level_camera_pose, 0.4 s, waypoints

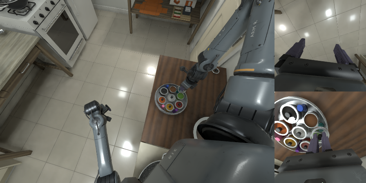R 319 703 298, 0 100 0, 76 0 65, 15. L -240 791 130, 0 100 0, -69 0 -72, 94. Base. Camera 805, 0 93 36, 100 0 0
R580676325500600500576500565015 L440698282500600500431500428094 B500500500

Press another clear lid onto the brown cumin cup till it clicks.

R567678329500600500576500565008 L440697283
